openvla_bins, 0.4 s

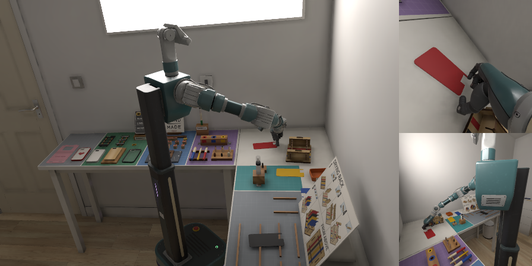R 464 64 2150, 21 87 45, -3 -46 89, 30, tips 16 16 107, 16 79 108, 7 43 74, -10 40 66, -22 39 60. Base. Camera 1115, -11 -88 -46

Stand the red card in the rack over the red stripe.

130 142 135 128 129 126 80 128 128 128 128 128 128 128 128 128 128 128 128 128 128 128 128 128 128
